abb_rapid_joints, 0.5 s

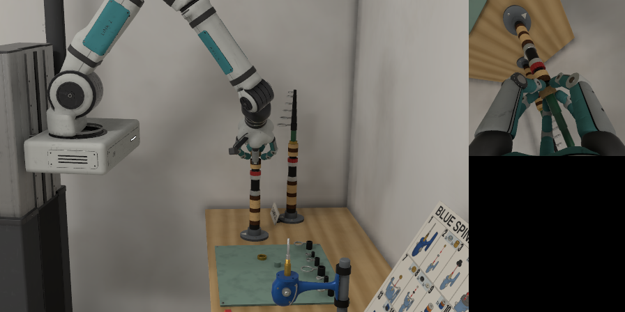R joints -7 25 120 57 50 -131, 496 217 248, -5 64 -76, -5 76 65, 26, tips 0 -17 143, 20 -7 146, 13 19 146, -14 19 146, -22 -7 146. Torso joints 744. Camera 629 -1504 681, -11 96 -25, 99 11 1
MoveAbsJ [-6.9,25.2,119.5,57.3,50.2,-131.3], vmax, fine, tool0;
g_MoveTo 26.4;
Set_thumb [0.0,-16.9,143.2];
Set_index [20.4,-6.6,145.7];
Set_middle [13.0,19.2,145.9];
Set_ring [-13.5,19.3,146.4];
Set_little [-22.3,-7.0,146.1];
Set_torso [744.2];

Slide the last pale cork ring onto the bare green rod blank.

MoveAbsJ [-7.1,25.6,119.5,57.5,49.8,-131.6], vmax, fine, tool0;
g_MoveTo 53.0;
Set_thumb [0.0,-38.0,147.2];
Set_index [29.5,-9.7,146.8];
Set_middle [19.3,26.4,146.6];
Set_ring [-19.2,26.5,146.5];
Set_little [-29.4,-9.6,146.7];
